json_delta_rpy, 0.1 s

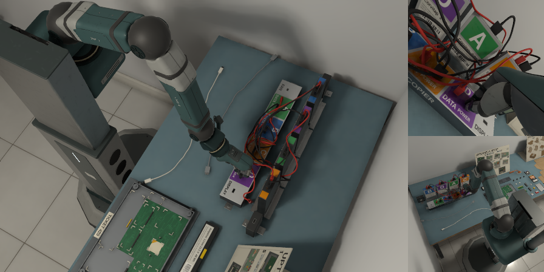R 31 -553 51, -9 -10 -99, 4 -99 9, 0, tips 16 38 125, 17 54 126, 6 45 63. Base. Camera -459 -809 1431, 36 28 -89, 49 -87 -7

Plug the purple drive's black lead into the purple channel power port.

{"arm": {"position": {"x": -0.1, "y": -0.2, "z": 2.1}}}
